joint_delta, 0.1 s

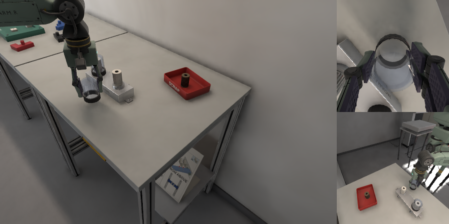R joints -96 108 83 107 -110 -91 -91, 582 299 922, 1 0 -100, -98 19 -1, 50. Torso joints 612. Base. Camera 534 -311 1326, 37 65 -66, 89 -46 5

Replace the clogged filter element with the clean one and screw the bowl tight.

R513526489467470482414494 B500500500
